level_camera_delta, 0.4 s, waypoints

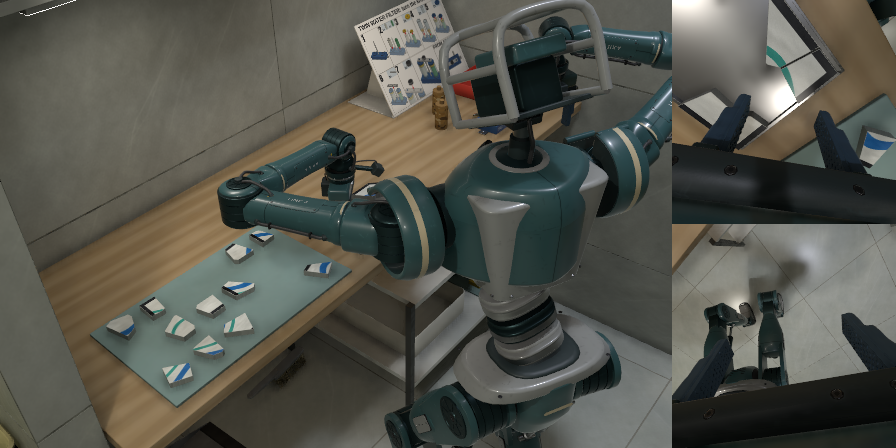R 415 769 1378, 0 100 0, 93 0 37, 110. L -38 974 1340, 1 100 1, -13 1 -99, 65. Base. Camera 1033, -3 59 81, 100 6 0

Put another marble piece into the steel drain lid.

R500500500 L421500456499409500500 B500500500
